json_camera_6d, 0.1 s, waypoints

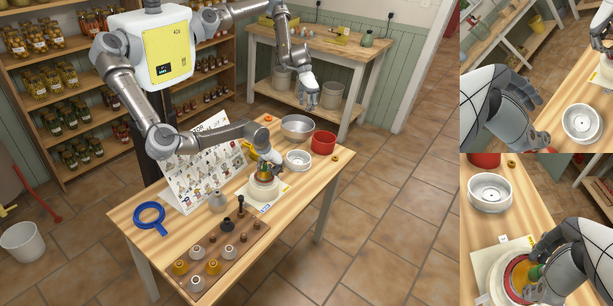R 156 74 1268, -24 65 73, 97 22 12, 39, tips 14 21 134, 26 74 136, 7 79 136, -11 45 65. L 342 -216 1359, 2 78 63, -37 -58 73, 42, tips 14 -21 134, 26 -80 135, 7 -80 135, -11 -44 71. Base. Camera 971, -1 -78 -63
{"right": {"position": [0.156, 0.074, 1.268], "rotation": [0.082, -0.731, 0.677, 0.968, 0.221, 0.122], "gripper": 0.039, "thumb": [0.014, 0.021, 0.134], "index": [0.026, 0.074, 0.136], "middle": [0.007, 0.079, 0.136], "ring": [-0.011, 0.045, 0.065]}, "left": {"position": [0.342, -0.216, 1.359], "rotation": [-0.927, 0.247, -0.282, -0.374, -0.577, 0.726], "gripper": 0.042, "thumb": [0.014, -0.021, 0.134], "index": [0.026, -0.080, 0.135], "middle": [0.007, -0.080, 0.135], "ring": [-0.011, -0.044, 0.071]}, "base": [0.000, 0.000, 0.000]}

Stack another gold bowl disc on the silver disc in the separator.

{"right": {"position": [0.156, 0.074, 1.268], "rotation": [0.082, -0.730, 0.678, 0.968, 0.221, 0.121], "gripper": 0.042, "thumb": [0.014, 0.020, 0.134], "index": [0.026, 0.076, 0.136], "middle": [0.007, 0.080, 0.136], "ring": [-0.011, 0.045, 0.065]}, "left": {"position": [0.342, -0.216, 1.359], "rotation": [-0.926, 0.248, -0.283, -0.376, -0.578, 0.724], "gripper": 0.043, "thumb": [0.014, -0.022, 0.134], "index": [0.026, -0.080, 0.135], "middle": [0.007, -0.080, 0.135], "ring": [-0.011, -0.044, 0.070]}, "base": [0.000, 0.000, 0.000]}
